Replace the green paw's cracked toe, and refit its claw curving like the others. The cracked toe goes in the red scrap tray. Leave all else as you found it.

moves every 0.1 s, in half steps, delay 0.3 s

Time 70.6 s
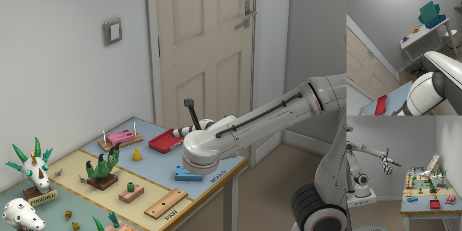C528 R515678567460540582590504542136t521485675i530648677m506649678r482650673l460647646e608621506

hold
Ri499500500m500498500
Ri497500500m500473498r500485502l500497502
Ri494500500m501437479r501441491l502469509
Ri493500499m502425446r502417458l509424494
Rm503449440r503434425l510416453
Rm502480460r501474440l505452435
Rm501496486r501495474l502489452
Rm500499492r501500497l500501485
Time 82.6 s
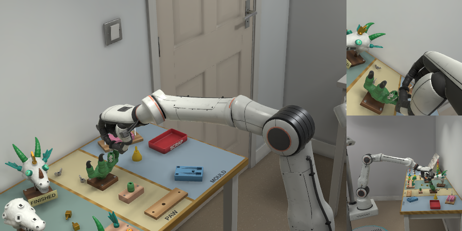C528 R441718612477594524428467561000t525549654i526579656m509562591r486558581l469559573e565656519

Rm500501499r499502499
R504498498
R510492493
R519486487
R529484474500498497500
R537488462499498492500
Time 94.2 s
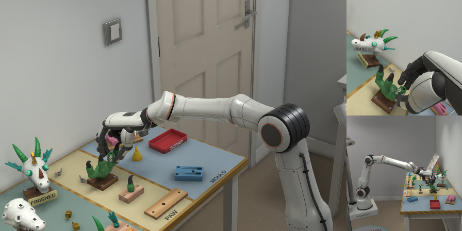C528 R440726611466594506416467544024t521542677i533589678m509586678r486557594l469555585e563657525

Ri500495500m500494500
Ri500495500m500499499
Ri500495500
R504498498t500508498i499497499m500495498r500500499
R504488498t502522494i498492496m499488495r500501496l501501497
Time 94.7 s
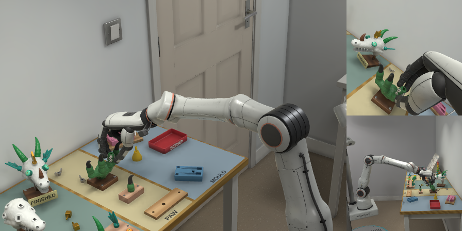C528 R440726611466594506416467544018t521541677i534582678m509579679r486557594l469555585e563657525

R506478499t503530490i497488494m499484493r500500496l501501496
R506468499t503530490i498487495r500500496l501501496
R506460499t503533488i497486494m499484492r500500496l501501496
R507446500t503537486i497484493m498483491r500500496
R512442501t503535487i496485494r500501496l500501497
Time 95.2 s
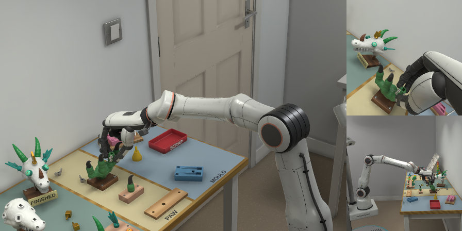C528 R440725611467594506416468544013t522543676i533579677m509577678r486558591l470556582e563657525

R517442510t502528491i497488496m498487494r500501496l500501497
R524444522501500498500t501526492i497489496r500501496l500501497
R534460542505500496500r500501496l500501497
R544482559506502495500i497487495l500501497
R553500577506504495500t500527490i497486494m500487493r499502498
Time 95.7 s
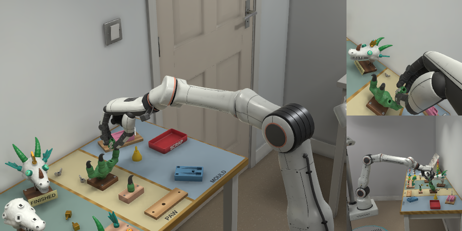C528 R443712612466594506416467544011t523545676i534579678m508576678r486558584l470558576e565656523

R555508584509504494500
R557510588510504493500r499502499
R559510589510504493500t500531489i497485494m500485493
R559510589512504494500t500535486i496484493m499484491
R557510585512504494500t501537485i496483493m499483491
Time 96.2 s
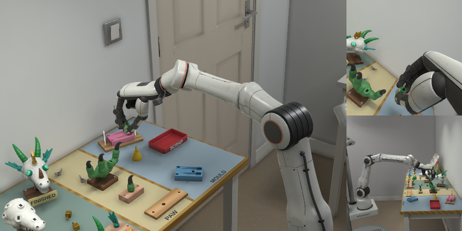C528 R455707629471595513416468544011t523545676i534579677m508576678r486560580l469559573e565658529

R559510586512506494500
R557516585509506494500
R553528580509504494500
R546540570509504494500
R532554548508504496500
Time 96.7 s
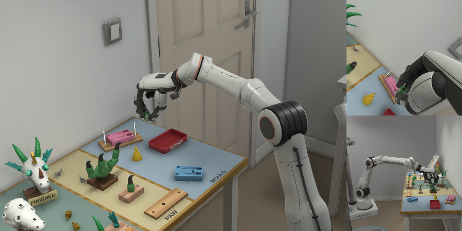C528 R470710654478595522415470544011t523545676i534579677m509576678r485561580l469559572e565662539

R522566531507502497500
R514570515t500536486
R506566505t499530489i496486494m498486493r500501499l500500499
R501550498t498525491i497488495m499488494
R500534497
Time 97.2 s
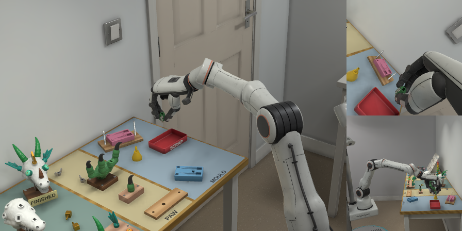C528 R481723671482594528415471544011t523545676i534579677m509577678r485561580l469559572e565666548

R501514498t498527491i497487495m500487494l501500500
Rt498525491i496488495m499488494
hold
hold
hold
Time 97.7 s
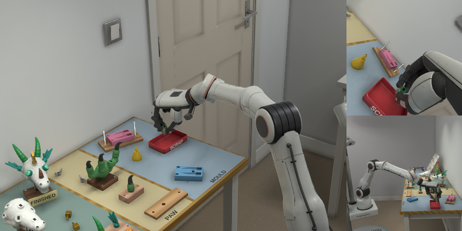C528 R482736672482594529415470544011t522545676i535578677m510577678r486562579l468559571e564667550

hold
R501496496
R499496494
hold
hold
hold
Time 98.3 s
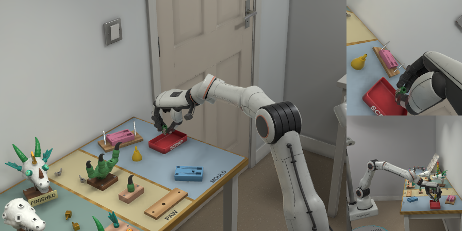C528 R482735672482594529415470544012t522545676i533579677m509577678r486562579l469560571e564667549

R501506498
R502516501500502500500
R503524502
R502524501
R502522501
R503518500
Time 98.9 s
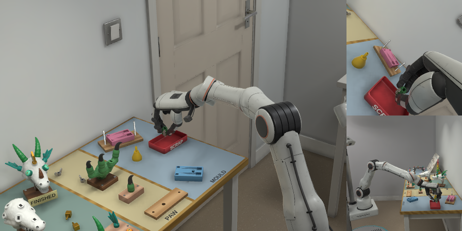C528 R482738672483594529416470545012t522545676i533579677m509577678r486562579l469560571e564667550

R501508498
R501500498
hold
hold
Rt499513496i499494498m499494497
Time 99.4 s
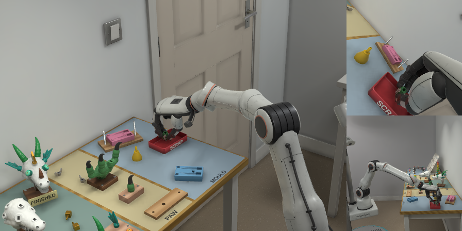C528 R482743673482594529416470545012t522545676i533579677m509577678r486562579l469560571e564668551

Rt501500500i500499500m500499500
Rt500499500i500501500m500501500
Rt500499500i500502500m501502500
Rt499499500i500502500m500502500
R501496498t500498500i500502500m500503500
R501484498t499493500i500511500m500513500r500498505l501498505
R500468497t500492500i500513500m500516500l500498504
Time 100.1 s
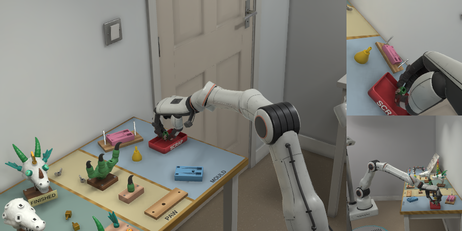C528 R482743673482594529416470545016t522542676i534581678m509579678r486562579l469560571e564668551

R500444497t500496500m500511500r500497509l501497508
R499428494t500501500r500499506l501499504
R496418482t500503501r500501505
R492420467497498498500r500500503l501500502
R485434445495498497500t500502500r500500503
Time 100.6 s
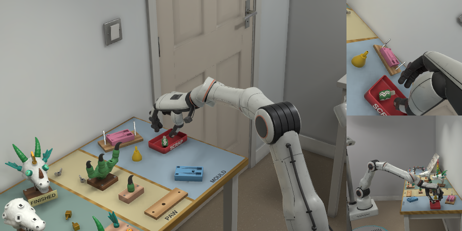C528 R482737673482594529416470545038t522534676i534594678m509595678r486559585l469557577e564667550

R481454427492498497500l500500502
R477476412491498496500r500499502l500500503
R473488404491498496500
R470492397490496497500r500499501
R473492400488496496500r500499501
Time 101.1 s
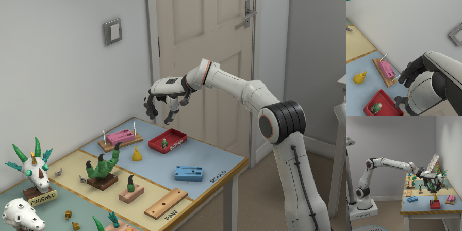C528 R479719661484595526415473545035t522538677i534595678m509595678r486559592l470556582e565663542

R472494399488496496500l501499501
R472494401488498496500
R472494399488498496500
R472492399489496495500
R470494397488496496500
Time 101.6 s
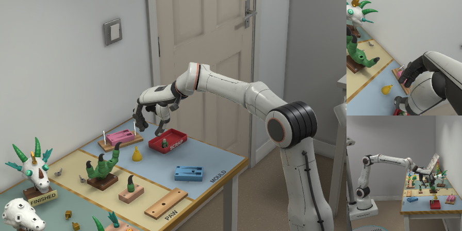C528 R472717637486597518413479545035t522538677i534595678m509595678r486557594l469556584e568657527

R471494400488496496500
R474496403488496496500
R476500406488496496500
R479512423491498496500
R483528441492498497500
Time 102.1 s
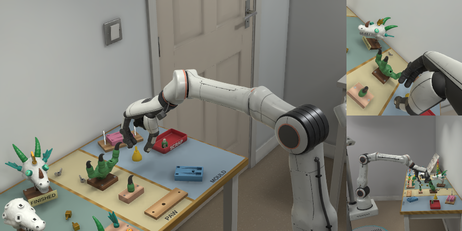C528 R464716607489599507411487545035t522538677i534595678m509595678r486557594l470555585e572654516

R490544466
R498554486
R500556497
R499554502
R497544505
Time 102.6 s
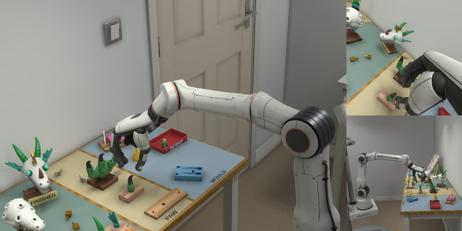C528 R459722588492600501410493544035t522538677i534595678m509595678r486557594l470555585e574653512

R495536506
R495532506
R494532505
R495528504
R496524502
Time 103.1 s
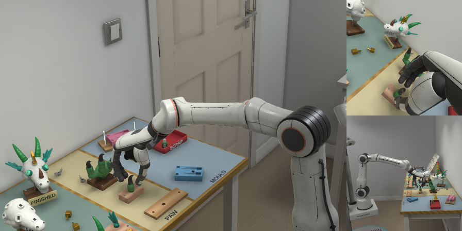C528 R458735589492600500410493543035t522538677i534595678m509595678r486557594l470555585e572654514

R499512502
hold
hold
hold
hold
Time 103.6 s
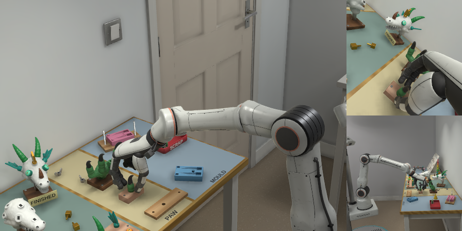C528 R456742590492600500410493543035t522538677i534595678m509595678r486557594l470555585e569654516

hold
hold
R502500501
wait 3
R503498500t500505500i500496501m500495500
R504498501500502500500
Rt500505500i500495500m500494500
Rt500504500i500493500m500494500
Rt499504500i500493500m500494500
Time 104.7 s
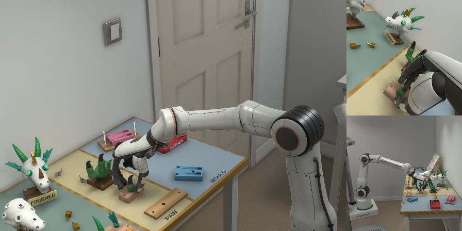C528 R456742590492600500410493543033t522539677i534594678m509594678r486557594l470555585e570654516

Rt499499500i500494500m500494500
Ri500493500m500494500
Ri500493500m500494500
Ri500493500m500494500
Rt501509498i499496498m500497498r500500499l500500499
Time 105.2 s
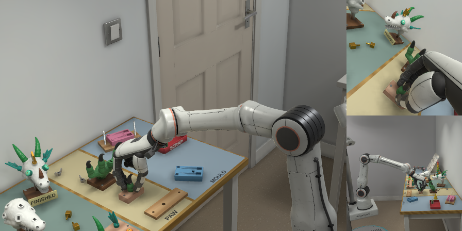C528 R457742590492600500411493544018t521545677i534584679m509584678r486557594l470555585e570654516

Rt503525493i497490496m499491495r500501496l500501497
Rt504538486i496484492m498486491r500500496l501500496
Rt504540484i495481491m498483490r500500496l501501496
R501496498i495479491m499482491r500500496l501501496
R500486500r500500496l501501496
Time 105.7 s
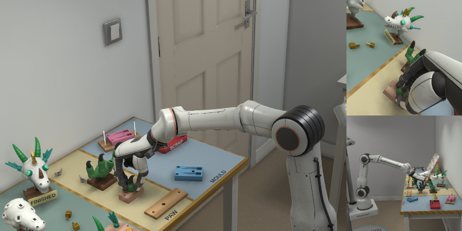C528 R457742591492600500411493544013t521544677i534579679m509579678r486557592l470555583e570654516

R502476501r500501496l500501497
R500468500r500501496l500501497
R500466500
R501470498i495478491r499501496l500501497
R503476500
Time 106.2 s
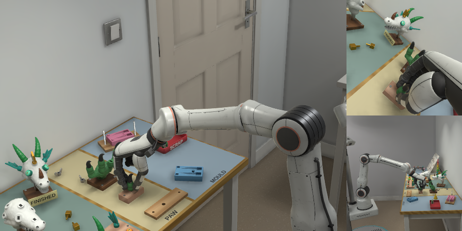C528 R457740590492600500411493544010t521547676i534579678m508579678r486557586l470557577e570654516

R501488498
R500494500t504537485m499481490r500502498l500501499
hold
hold
R500488507500500503500
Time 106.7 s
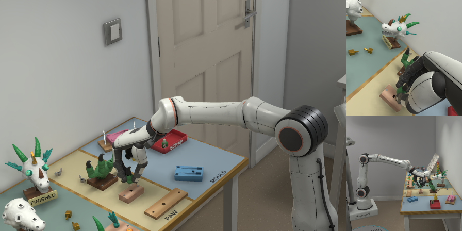C528 R457734590492600500411493544010t521547676i535578678m508579678r486558581l469558573e571654515

R499472519499500504500
R497452532500498510500
R492440541501498513500
R486440547500500514500
R478452548499500512500
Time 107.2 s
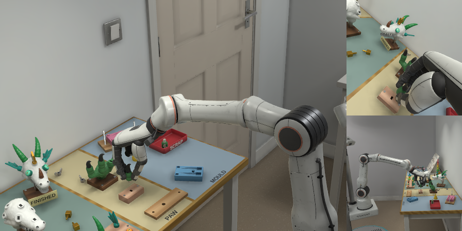C528 R456731592490600500411491544010t521547676i535578678m508578678r486560580l469559572e571654515

R466472544500500507500
R458490538
R455504532500502503500
R460510525
R474516516
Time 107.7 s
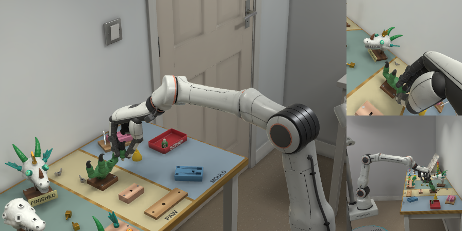C528 R450718604481598500412483543010t521547676i535578678m508578678r486560580l469559572e566656522

R485518507
R496510502
R501502498
hold
hold
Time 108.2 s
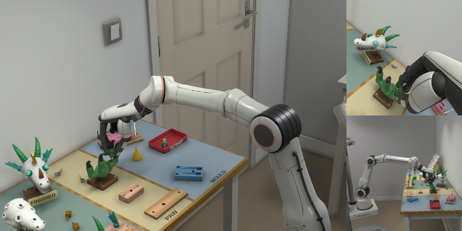C528 R441721611480598500412482544010t521547676i535578678m508578678r486560580l469559572e559659529

hold
R501500498
R501502498
R501504498
R501504498
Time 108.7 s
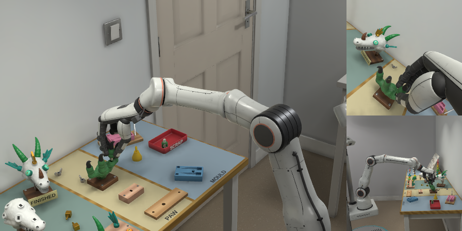C528 R441722611480598500412482544010t521547676i535578678m508578678r486560580l469559572e559659529

R500502497
R499500494t503537485i494478490r499501499
R503500495
R508500499
R505500503
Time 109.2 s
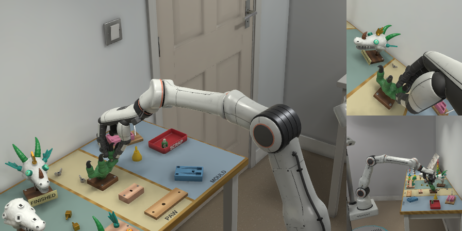C528 R441723610480598500412482544010t521547676i535578678m508578678r486560580l469559572e559659529

R503500507
R499500504
R497498500
R497500498
R501502496
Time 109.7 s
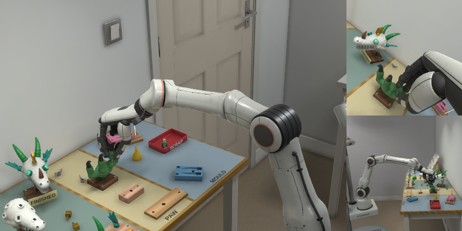C528 R441723611480598500412482544010t521547676i535577678m508579678r485561579l469559572e559659529

R502506497
R501508498
R501512498
R500514500
R498518499
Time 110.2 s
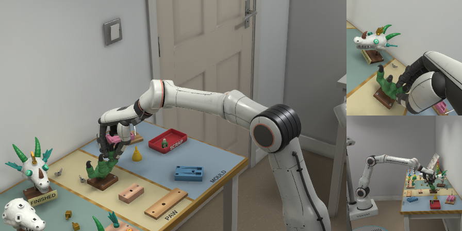C528 R441724611480598500412482544009t521547676i535577678m508578678r485561579l469559572e559659529

R498522499
R498524499
R498526499
R498528499
R498530499
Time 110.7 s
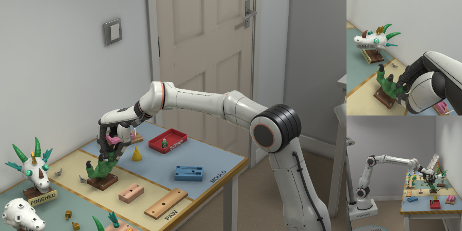C528 R440725611479598500412481544009t520547676i535577678m508578678r485561579l469559572e559659529

R498530499
R498530499t505538485i494481492r500501500
R497534500
R496540499
R496544499
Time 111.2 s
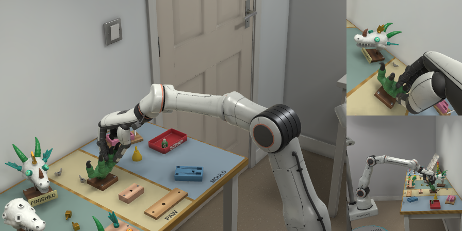C528 R440727610479598501412481544009t521547676i535577678m508578677r485561579l469559572e558660529

R496548499
R496550499
R496550499
R496544499
hold
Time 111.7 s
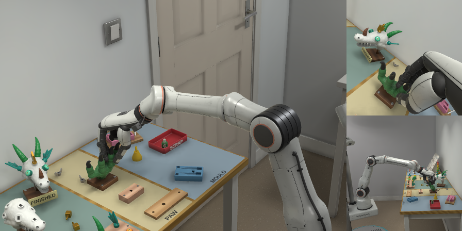C528 R440728611479598501412480544009t520547676i535578678m508577676r486561579l469559572e558660529

R500502500498500499500
hold
hold
hold
hold
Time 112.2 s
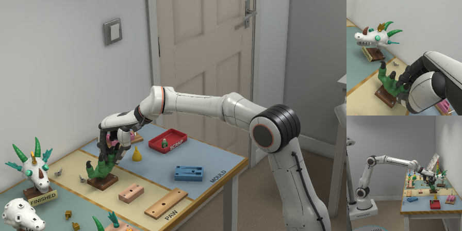C528 R440729611479598500412481544009t520547676i535578678m507576676r486561579l469559572e558660529

hold
R500502497498500499500t502520494i497490496m500492496
R500500497t500499500i500499500m500499500
Ri500501500m500501500
Rt500499500i500502500m500501500
Rt500499500i499502500m500502500
R502498497t500498499i499502499m500503500
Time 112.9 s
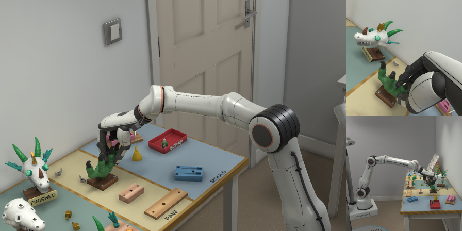C528 R440728611479598500412482544011t520545676i536579679m507577676r486561579l469559572e558660529

R502492497502504501500t501493500i499512500m501512501r500497504l501497503
R503486495502508501500t501490500i499516499m501518501r501496505l500498504
R506480495503510502500t501494501i499512500m501514501r500498508l501498508
R508478496503512502500t500500501i499503500m501505501r500499506l501500505
R508478496503514502500t500502500l501500503
